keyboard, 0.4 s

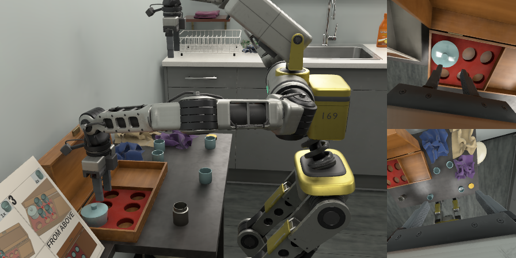R -76 272 1391, 0 100 0, 13 0 99, 110. L -263 565 933, 0 100 0, 20 0 98, 43. Base. Camera 1452, -1 38 92, 100 3 0

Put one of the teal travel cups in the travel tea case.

L> d59 r3 w45 e9 z6
